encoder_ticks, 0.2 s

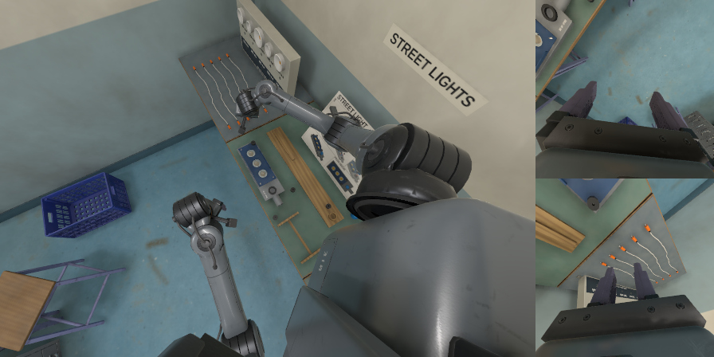R joints 9 39 2 87 -52 -68 118, 517 -533 1008, 32 -38 -87, 90 41 15, 33. L joints 14 -7 -44 99 12 -115 34, 388 -53 1056, 0 0 -100, 0 100 0, 94. Torso joints 619. Base. Camera 183 -50 1725, 15 -32 -94, -91 -42 0
2151,2493,2071,3033,1461,1270,3395,33,2208,1967,1542,3179,2181,741,2436,94,619,0,0,2048

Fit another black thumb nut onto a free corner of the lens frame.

2136,2590,1944,3113,1497,1334,3305,33,2208,1967,1541,3179,2181,741,2437,94,619,0,0,2048
